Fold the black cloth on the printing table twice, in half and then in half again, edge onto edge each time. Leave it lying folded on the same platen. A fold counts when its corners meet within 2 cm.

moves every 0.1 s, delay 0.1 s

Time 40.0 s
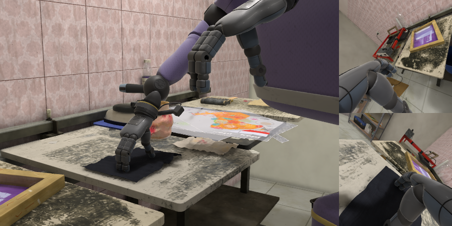C511 R478575467498600498441497420083t517483601i526593606m507593606e536483520 L518513374500600500591500542083t517511604i526408607m507408607e572495319

Rt502506503
Rt501507503i500499500
Rt500508503
Ri500499501m500499501
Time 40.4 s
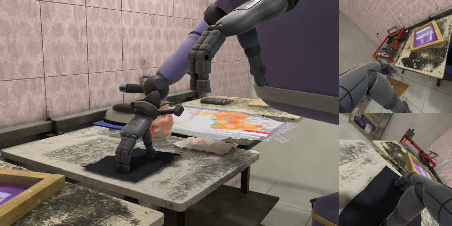C511 R478575467498600498441498419083t518484602i526593606m507593606e536483520 L518513374500600500591500542083t517511604i526408607m507408607e572495319

Rt500509503i500498501
R503504498t499509503
Rt499509503
R503505499t499510503i500498500m500499500
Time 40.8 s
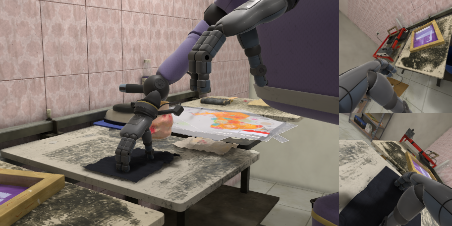C511 R478574467498600498441498419083t517487603i526592607m507592607e536483520 L518513374500600500591500542083t517511604i526408607m507408607e572495319

Rt500510503
R503505499t500511503m500499500
R503506498
Rt500512503
R503506499
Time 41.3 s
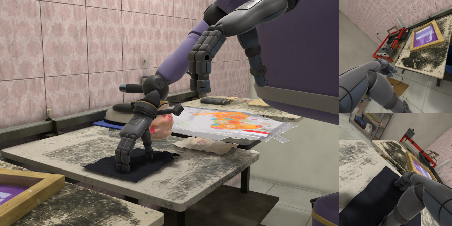C511 R478574467499600499441498419083t517488604i526592606m507592606e535483519 L518513374500600500591500542083t517511604i526408607m507408607e572495319

Rt500512503
Rt500512503i500499501
Rt500512503
Rt500513503
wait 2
R503503499
R503500499
R503495499t500511502
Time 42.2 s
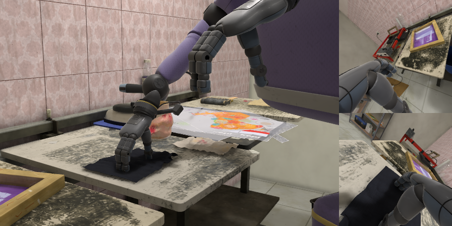C511 R478574467499600499441499419083t517493605i526592607m507592607e535483520 L518514374500600500591500542083t517511604i526408607m507408607e572495319

R503490499t500508501
R502484499t500502500i500501500
R502482498t500491499i500501500m500501500
R502487499t500489498
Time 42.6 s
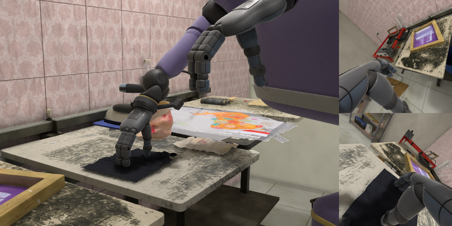C511 R478569467499600499441498419078t517498606i526592607m507592607e535479523 L518513374500600500591500542083t517511604i526408607m507408607e572495319

Rt500491498
hold
hold
R506499501500501500500t500516502i500488500m500488500
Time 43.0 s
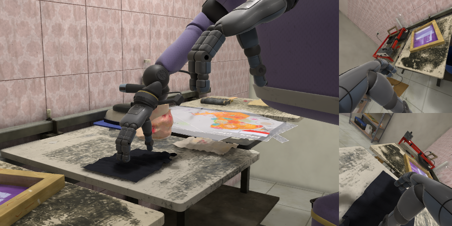C511 R478568467499600499441498419083t517489604i526592607m507592607e535478523 L518513374500600500591500542083t517511604i526408607m507408607e572495319

R510499502500502500500t500517502
R511498502500503500500t500515501
R510498501t500509499i500490499m500490499
R511499501500502500500t500504500i500490500m500490500
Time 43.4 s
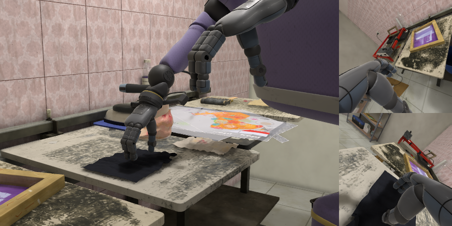C511 R482568468499600499438498421057t517507606i526579607m507579607e538477525 L518513374500600500591500542083t517511604i526408607m507408607e572495319

R510499502500503500500t500506500i500496500m500498500
R511499501500503500500t501516499i500491499m500496500
R511499501500503500500t500504500i500497500m500498500
R511499502500503500500t501510498i500489498m500493499
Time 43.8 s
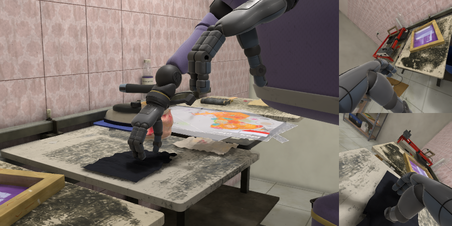C511 R486568469499600499435498424038t517518606i526571607m507571607e542478526 L518513374500600500591500542083t517511604i526408607m507408607e572495319

R510499502500503501500t500491500i500499500m500499500
R510499502500503501500i500501500m500501500
R511499502500503500500
R511499502i500502500m500502500
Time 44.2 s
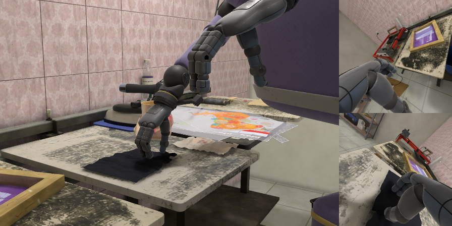C511 R490568470499600499431498427044t517510606i526570606m507570606e549479527 L518513374500600500591500542083t517511604i526408607m507408607e572495319

R510499501500502500500
R510499501500503500500
R510499502500503500500
R509501502500503500500
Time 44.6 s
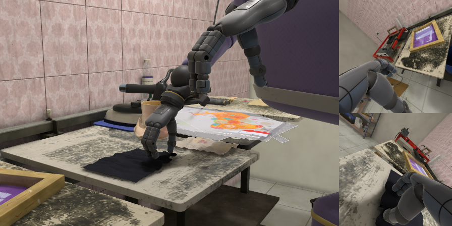C511 R494568471499600499429498430046t517509606i526571606m507571606e555481528 L518513374500600500591500542083t517511604i526408607m507408607e572495319

R507504502
R505506501
R502507500
R501508499
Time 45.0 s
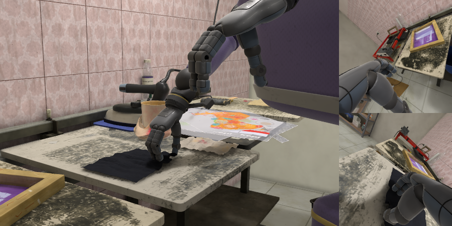C511 R496571471499600499428498431046t517509606i526571606m507571606e556482527 L518513374500600500591500542083t517511604i526408607m507408607e572495319

R501508500
R501508500
R501507500
R503507500t499502500
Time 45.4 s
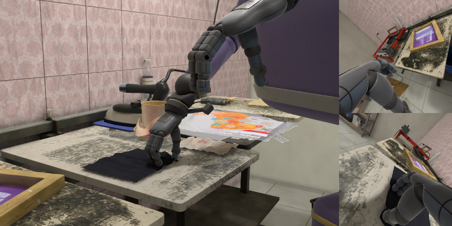C511 R496574471499600499428498431049t518507605i526571606m507571606e555484525 L518513374500600500591500542083t517511604i526408607m507408607e572495319

hold
hold
R504506502t499497501i500507500m500507500
R505506503t499490501i500515500m500515500
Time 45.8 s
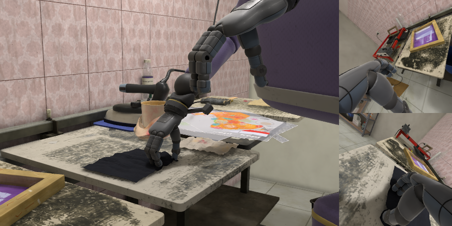C511 R496574471499600499428499431050t517507605i526572606m507572606e555484525 L518514374500600500591500542083t517511604i526408607m507408607e572495319

R506506504t499488500i500513500m500515500
R508507505t498487499i500506500m500507500
R509507506t499488498m500501500
R508507505t499489498m500499500
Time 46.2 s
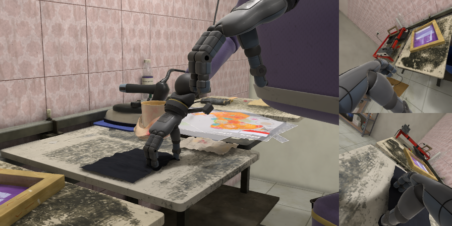C511 R496574472499600499428499431070t516499606i526584607m507584607e556483526 L518514374500600500591500542083t517511604i526408607m507408607e572495319

R508507505t500494499
R508506505t501505501i500496500m500498500
Rt502514502i500492501m500496501
R506506503t502521501i500487500m500494500
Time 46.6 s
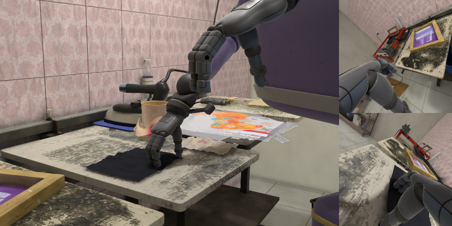C511 R497574473499600500428499431070t515497606i526582607m507582607e556483526 L518513374500600500591500542083t517511604i526408607m507408607e572495319

Rt502518501i500489500
Rt502514501i500493500
R503507501499501501500t502510500
Rt502508500i500498500
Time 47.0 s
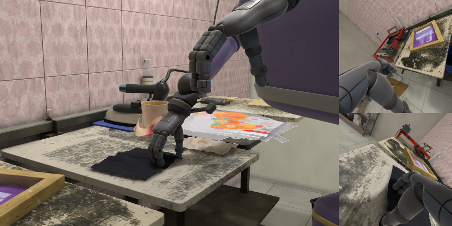C511 R498574473499600500427499431061t515500606i526576607m507576607e557483526 L518513374500600500591500542083t517511604i526408607m507408607e572495319

Rt502507500i500499500
R503506500t502506500i500501500
R503503500
R503500500
R503494500t502505501
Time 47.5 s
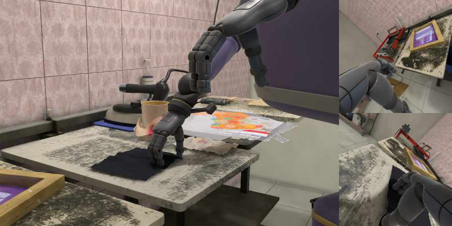C511 R498574474499600500427499431061t515500605i526577606m507577606e558483527 L518514374500600500591500542083t517511604i526408607m507408607e572495319

R502488499i500499500
R501482499t501494500i500506500m500506500
R502481500
R502487500
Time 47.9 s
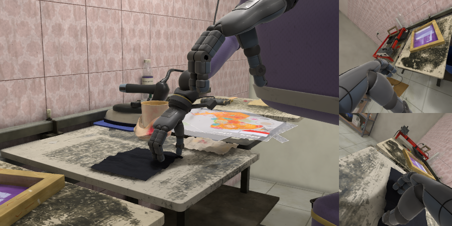C511 R498569473499600499427498432063t516501606i526580607m507580607e559480529 L518513374500600500591500542083t517511604i526408607m507408607e572495319

hold
hold
hold
R494499494t500512500i500488500m500488500
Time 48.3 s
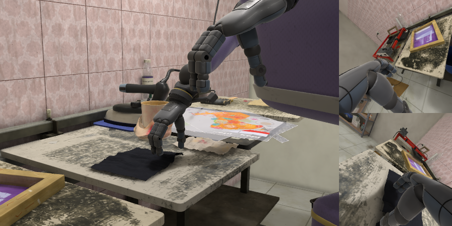C511 R498567474499600499427498432070t517498606i526583607m507583607e560479529 L518513374500600500591500542083t517511604i526408607m507408607e572495319

R488499489
R485499487t500512500i500488500m500488500
R483499486500499500500t500511500i500488500m500488500
R482499485500498500500t500502500i500496500m500496500
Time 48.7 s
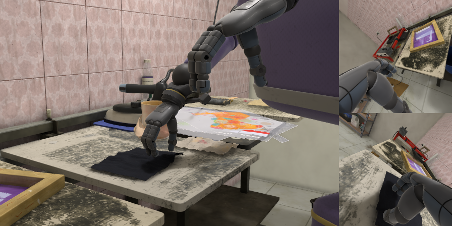C511 R492567468499600499427498431042t517511606i526569607m507569607e554483526 L518513374500600500591500542083t517511604i526408607m507408607e572495319

R482499485500496500500t500508499i500494499m500497499
R483500485500494501500t500502500i500496500m500496500
R482501485499494501500t500503500
R483501486499493500500t500502500i500498500m500499500
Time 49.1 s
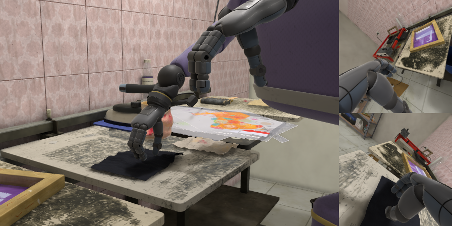C511 R483568461498600498433497426032t517516606i526563607m507563607e544485522 L518513374500600500591500542083t517511604i526408607m507408607e572495319

R483500486500493500500t501517497i500489497m500494499
R482500486500493501500t500502500i500499500m500499500
R483501485499493501500t500507499i500494499m500497500
R482501485499493501500t500494501i500504501m500504501
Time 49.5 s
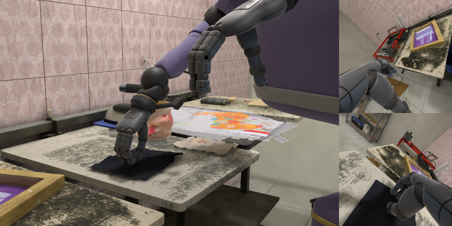C511 R474569455498600497442496419020t517523605i526559606m507559606e534486517 L518513374500600500591500542083t517511604i526408607m507408607e572495319

R483501486500493501500
R485505488500494501500t500495501
R489509490500495500500i500501500m500501500
R495511494500497500500
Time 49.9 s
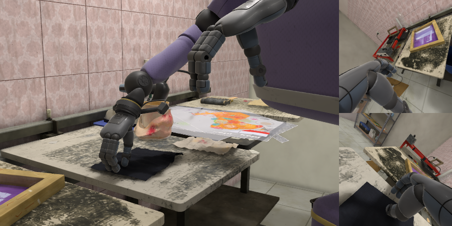C511 R467572450498600496449496414028t517519606i526562607m507562607e528489509 L518513374500600500591500542083t517511604i526408607m507408607e572495319

R499511497
R498506495
R497505491502500499500
R495505488502500499500
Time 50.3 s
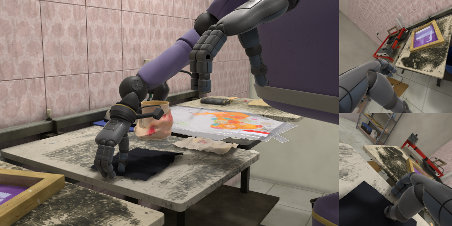C511 R466574448499600498450497413033t518513606i526562607m507562607e526491505 L518513374500600500591500542083t517511604i526408607m507408607e572495319

R495505487501500499500t499507499
R496505487501500500500t499509499
R497505487502500499500t499511499
R499506489506500497500t500512499
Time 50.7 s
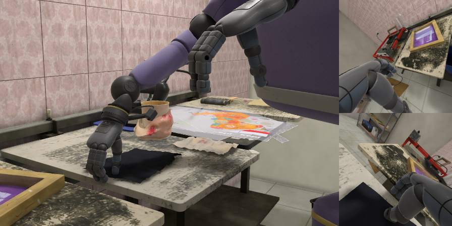C511 R462574443501600502450502414034t516512606i526562607m507562607e523493500 L518513374500600500591500542083t517511604i526408607m507408607e572495319

R500507492510500494500t500513499
R500507494512500493500t501514498
R500507495512500493500t502514498
R501507496512500493500t503514498
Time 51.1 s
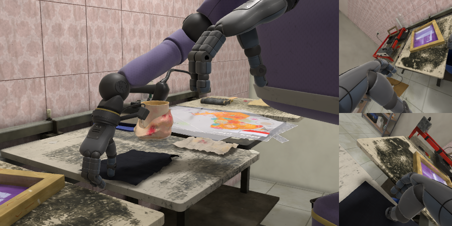C511 R461575441512597520451523416031t515515606i526562607m507562607e517493492 L518513374500600500591500542083t517511604i526408607m507408607e572495319

R501506497511500494500t503514498
R502505498507500497500
Rt503513498
R503503500
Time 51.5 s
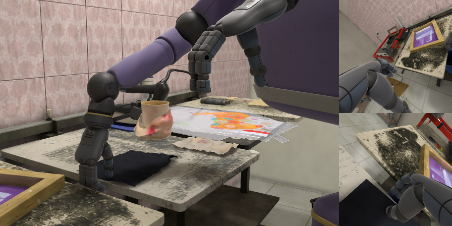C511 R461576440517594531453535419028t515518606i526562607m507562607e514493486 L518513374500600500591500542083t517511604i526408607m507408607e572495319

hold
Rt503512498
Rt504512498
hold
Rt502505499i500495500m500495500
R502503499t501502500
R502502498t501501500i500495500m500495500
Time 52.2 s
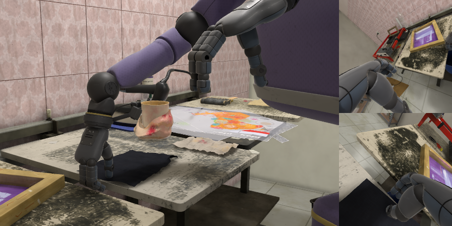C511 R461576440517594531453535419025t516517605i526558607m507558607e514493486 L518513374500600500591500542083t517511604i526408607m507408607e572495319

R502502498t501501500i500495500m500495500
Ri500495500m500495500
R502501499t501502500i500495500m500495500
R502501499i500495500m500495500
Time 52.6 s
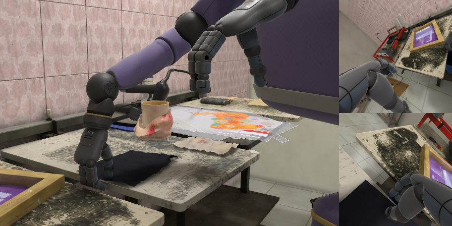C511 R461576439517594530453535419022t515515606i526553607m507553607e514493486 L518513374500600500591500542083t517511604i526408607m507408607e572495319

R501500499i500495500m500495500
R501500499i500495500m500495500
Ri500495500m500495500
R502499499i500495500m500495500
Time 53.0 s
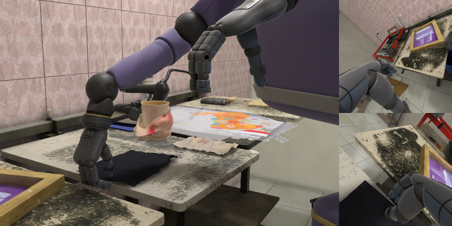C511 R461576439517594530453535419017t515514606i526547607m507547607e514493485 L518513374500600500591500542083t517511604i526408607m507408607e572495319

Ri500495500m500495500
Ri500495500m500495500
Rt501509499i500498499m500499499
R502497500t502516498i500494497m500497498
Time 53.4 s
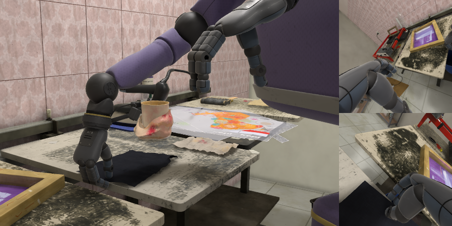C511 R461576439517594530453535419011t516515606i526542607m507542607e514493485 L518513374500600500591500542083t517511604i526408607m507408607e572495319

R503492502t502520496i500491495m500495497
R504485505i500492496
R507479511501500500500t500506499i500495498m500498500
R510475515501500499500
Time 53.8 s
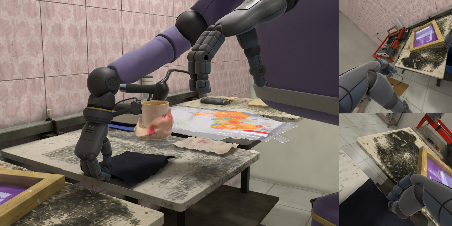C511 R462571441517594530453535419000t517529604i526539605m507539605e514491491 L518513374500600500591500542083t517511604i526408607m507408607e572495319

R511474518t501506499i500494498m500497500
R513476520499500500500t501508498i500493497m500497499e504483531
R514480521497500502500t501509497i500493496
R514485521496500502500t501510497m500497498
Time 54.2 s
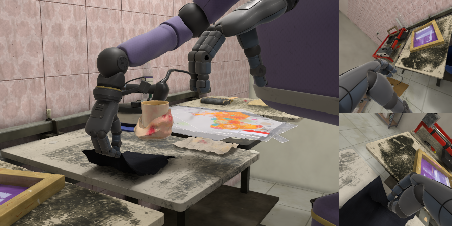C511 R467561450516594529453533418000t517528605i526538606m507538606e517484505 L518514374500600500591500542083t517511604i526408607m507408607e572495319

R512488518496500502500
R508491512
R504495505499500500500
hold
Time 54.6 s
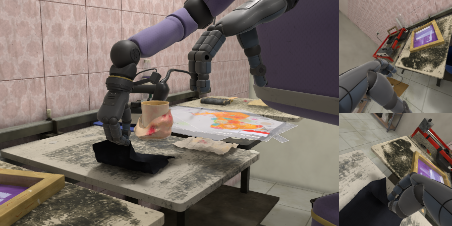C511 R470558455515596525453529417000t517529605i526538606m507538606e520479513 L518513374500600500591500542083t517511604i526408607m507408607e572495319

hold
hold
hold
hold
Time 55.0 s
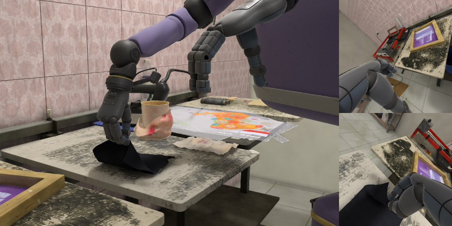C511 R470558455515596525453529417000t517529605i526538606m507538606e520479513 L518513374500600500591500542083t517511604i526408607m507408607e572495319

hold
R504497505498500502500
R508496511495500503500
R512495517492500504500
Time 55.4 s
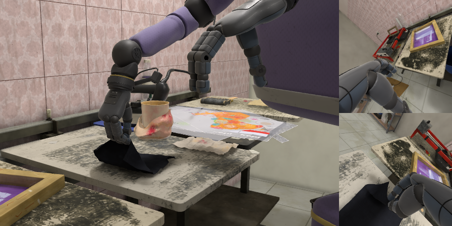C511 R471557458513597522452525416000t517529605i526538606m507538606e522477516 L518514374500600500591500542083t517511604i526408607m507408607e572495319

R514495521489500505500
R514499522487500507500
R514504521486500507500
R512506518488500507500
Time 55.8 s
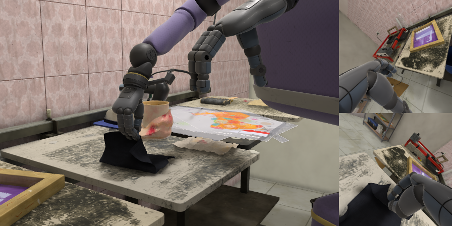C511 R477558466503600504451505413000t517529605i526538605m507538606e528468525 L518513374500600500591500542083t517511604i526408607m507408607e572495319

R508507514490500506500e519504508
R508508513490500505500
R509511514489500506500
R509514516488500508500
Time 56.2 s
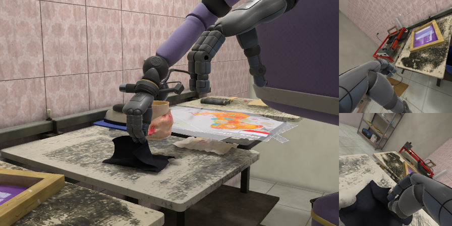C511 R480562473494599488450486414000t517529605i526538605m507538605e540474528 L518513374500600500591500542083t517511604i526408607m507408607e572495319

R509518516488500508500
R507520513490500507500
R504518508493500505500
R503514504
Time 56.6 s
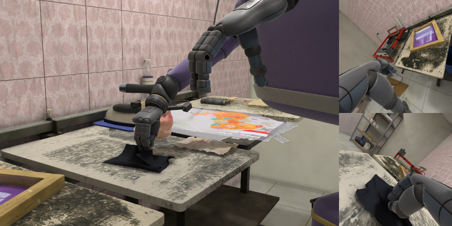C511 R483571478485595473452469418000t517529605i526538605m507538605e554491520 L518513374500600500591500542083t517511604i526408607m507408607e572495319

R502507502
R501501501
hold
hold
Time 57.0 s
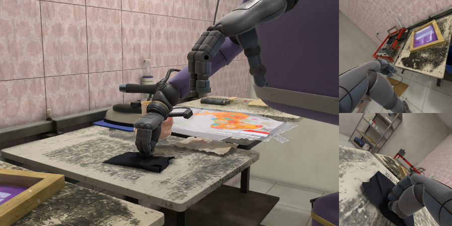C511 R483573479484595472452468418000t517529605i526538605m507538605e554492518 L518513374500600500591500542083t517511604i526408607m507408607e572495319

hold
Rt501513496i500491495m500496498
Rt503524490i500485490m500492496
Rt504531484i500480485m500489493e505507494
Re509511490
Rt504530484e508511489
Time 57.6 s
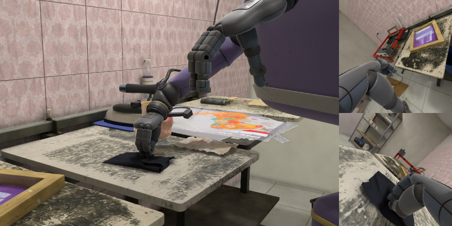C511 R483573479484595472452468418000t517531604i526537605m507537605e556495516 L518513374500600500591500542083t517511604i526408607m507408607e572495319

R501498500501500500500t504528485i500483486m500492494e505508492
R500498499504500498500t502518493i500494494m500500498e501501499
R500497498507500497500t500502500i500510500m500509501
R501496499508500496500t499493502i500517502m500519503
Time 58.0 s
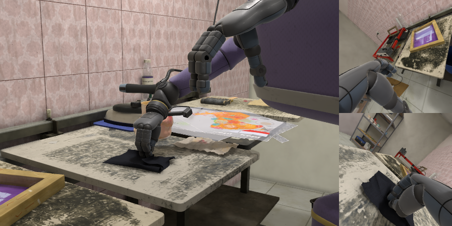C511 R483573479487597478452474416000t517533604i526541605m507541605e557495516 L518514374500600500591500542083t517511604i526408607m507408607e572495319

R502496500507500496500t500490502i500517501m500516501
R502497500506500497500i500513501m500512501
R502498501505500497500t500496501i500504500m500504500
R503497503506500497500i500499500m500499500
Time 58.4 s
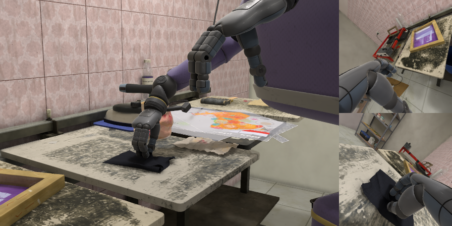C511 R484572479493599487450485414017t517524606i526557607m507557607e554491520 L518513374500600500591500542083t517511604i526408607m507408607e572495319

R504497504507500497500t500501500i500498500m500498500
R506498507508500496500
R507495511508500495500
R510489515505500497500
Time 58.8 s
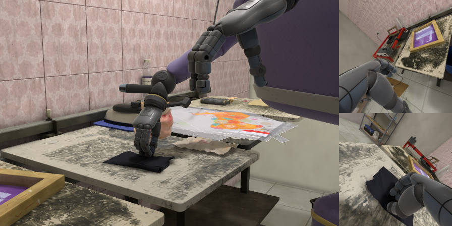C511 R486571483499600499450498414015t517525606i526555607m507555607e551484524 L518513374500600500591500542083t517511604i526408607m507408607e572495319

R510483515502501499500
R507476509501503499500
R502476501500506500500
R498485494500512500500
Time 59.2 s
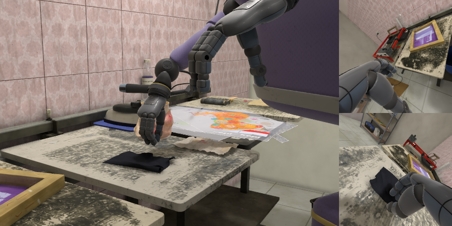C511 R488563487500600501445501416015t517525606i526555607m507555607e552474531 L518513374500600500591500542083t517511604i526408607m507408607e572495319

R496495490500516500500e496495502
R495497489499517500500e504508497
R495497488499518500500
R494497488500518500500
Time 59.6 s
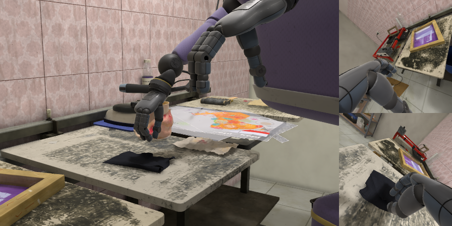C511 R486561483501600500426501432015t517525606i526555607m507555607e554476530 L518514374500600500591500542083t517511604i526408607m507408607e572495319

R494498489500519501500
R494498491500519501500
R494497491501518500500
R493497490501517500500
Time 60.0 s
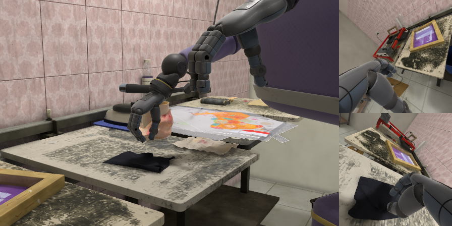C511 R483561479501600500411501455015t517525606i526555607m507555607e564491521 L518513374500600500591500542083t517511604i526408607m507408607e572495319

R494498490500517501500
R495497491500516501500
R496497492500515501500
R496498493500513500500
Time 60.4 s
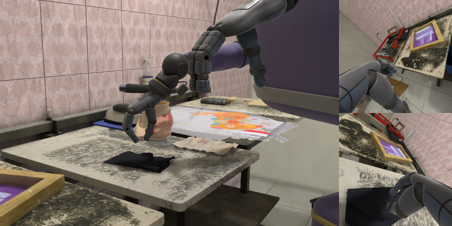C511 R480561475500600500402500479015t517525606i526555607m507555607e570502508 L518513374500600500591500542083t517511604i526408607m507408607e572495319

R497498494500511500500
R497498494501509500500
R499498496501507500500
R500498497
